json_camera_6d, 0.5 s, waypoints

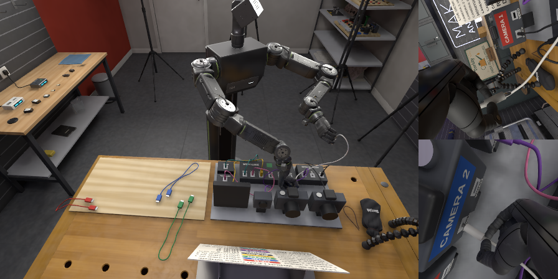R 376 226 998, 74 67 -10, -49 63 61, 0, tips 15 30 90, 16 44 92, 6 38 53, -8 35 48, -18 34 43. L 557 7 1010, 81 58 -7, 45 -55 70, 2, tips 15 -26 90, 16 -45 92, 6 -38 52, -9 -36 47, -18 -35 43. Base. Camera 925, -4 -73 -68
{"right": {"position": [0.376, 0.226, 0.998], "rotation": [-0.464, 0.402, -0.790, -0.488, 0.628, 0.606], "gripper": 0.000, "thumb": [0.015, 0.030, 0.090], "index": [0.016, 0.044, 0.092], "middle": [0.006, 0.038, 0.053], "ring": [-0.008, 0.035, 0.048], "little": [-0.018, 0.034, 0.043]}, "left": {"position": [0.557, 0.007, 1.010], "rotation": [-0.367, 0.597, 0.714, 0.453, -0.555, 0.697], "gripper": 0.002, "thumb": [0.015, -0.026, 0.090], "index": [0.016, -0.045, 0.092], "middle": [0.006, -0.038, 0.052], "ring": [-0.009, -0.036, 0.047], "little": [-0.018, -0.035, 0.043]}, "base": [0.000, 0.000, 0.000]}

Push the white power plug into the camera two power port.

{"right": {"position": [0.375, 0.236, 0.990], "rotation": [-0.464, 0.401, -0.790, -0.489, 0.627, 0.606], "gripper": 0.000, "thumb": [0.016, 0.038, 0.086], "index": [0.018, 0.035, 0.086], "middle": [0.006, 0.038, 0.053], "ring": [-0.009, 0.036, 0.047], "little": [-0.018, 0.035, 0.043]}, "left": {"position": [0.557, 0.007, 1.010], "rotation": [-0.367, 0.596, 0.714, 0.453, -0.556, 0.697], "gripper": 0.000, "thumb": [0.017, -0.033, 0.088], "index": [0.017, -0.039, 0.088], "middle": [0.006, -0.038, 0.052], "ring": [-0.009, -0.036, 0.047], "little": [-0.018, -0.034, 0.043]}, "base": [0.000, 0.000, 0.001]}
